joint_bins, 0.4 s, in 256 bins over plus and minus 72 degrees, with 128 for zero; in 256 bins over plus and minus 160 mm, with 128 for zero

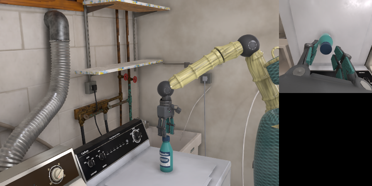R joints 160 -8 34 99 -5 -60 53, 625 130 218, 0 0 -100, 28 96 0, 51. Torso joints 530. Camera 33 1423 708, 49 -85 -19, -87 -50 -3

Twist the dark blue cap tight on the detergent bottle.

128 128 128 128 128 128 128 24 128
